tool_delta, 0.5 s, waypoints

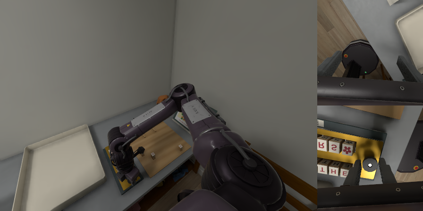R -136 626 265, 0 100 0, 80 0 -60, 35. L -468 376 -32, 0 100 0, -1 0 100, 110. Base. Camera 668, 0 58 82, 100 0 0

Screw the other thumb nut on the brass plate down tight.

R500500499500500379500 L500500500 B500500500
